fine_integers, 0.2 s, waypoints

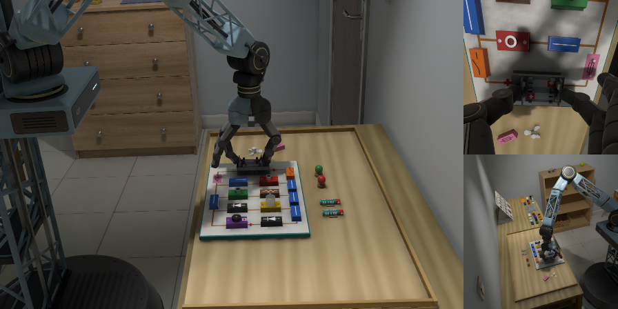R 621 -69 70, -2 0 -100, -100 5 2, 61, tips 0 -44 176, 30 95 176, 0 40 178, -30 94 176. Base. Camera 578 -1379 708, -1 90 -43, 100 -2 -6
62062,-6891,7024,21585,-22608,-211,6106,0,-4418,17592,3034,9510,17579,0,4019,17756,-3034,9429,17624,0,0,0

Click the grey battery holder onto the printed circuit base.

62188,-6818,6589,21576,-22616,-214,4593,0,-2669,17193,3034,9481,17591,0,1668,17255,-3034,9465,17605,2,0,-2
